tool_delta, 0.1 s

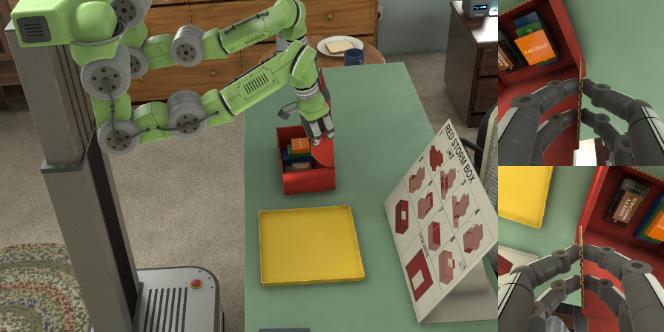R 117 984 1449, 21 97 8, -38 1 92, 0, tips 18 -5 146, 18 7 146, -18 7 146, -18 -5 145. L 108 984 1690, 22 97 -6, 33 -1 94, 0, tips 18 5 146, 18 -7 146, -18 -8 145, -18 4 146. Base. Camera 1172, -4 59 81, 100 8 0

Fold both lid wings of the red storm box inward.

R505512501507492526500t500531479i500457467m500459468r500538470 L504487502493493473501t500469479i500544466m500540469r500458466
